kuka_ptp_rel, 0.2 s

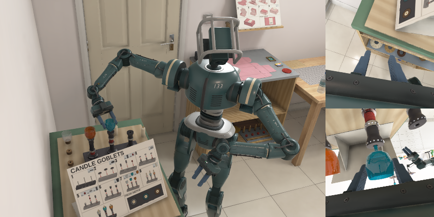R joints 43 98 -63 95 -19 60 83, 401 -411 1084, 39 77 -50, -89 45 0, 57. L joints 55 50 -75 122 -133 63 36, 445 112 969, 44 -34 -83, -60 -80 0, 42. Torso joints 487. Base. Camera 1506 424 2115, -75 -36 -56, -45 89 3

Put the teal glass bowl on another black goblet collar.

R: PTP_REL {A1 -0.26, A2 -0.32, A3 -0.34, A4 -0.21, A5 0.15, A6 -0.28, A7 -0.61}
R: GRIP(50.6)
